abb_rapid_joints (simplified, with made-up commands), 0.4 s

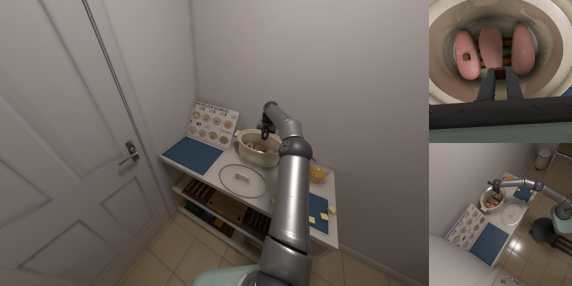R joints 30 62 36 41 -38 74 -149, 745 -249 191, 16 -12 -98, -61 -79 0, 15. Torso joints 565. Base. Head -5 38. Camera 19 142 739, 78 -7 -62, -9 -100 0
MoveAbsJ [30.3,61.8,36.3,41.2,-37.6,73.6,-148.5], v10, fine, tool0;
g_MoveTo 15.0;
Set_torso [565.0];
Set_base [0.0,0.0,0.0];
Set_head [-5.0,38.1];

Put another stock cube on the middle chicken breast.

MoveAbsJ [25.4,68.2,35.6,27.5,-38.3,78.0,-152.6], v150, fine, tool0;
g_MoveTo 12.9;
Set_head [-4.9,37.9];
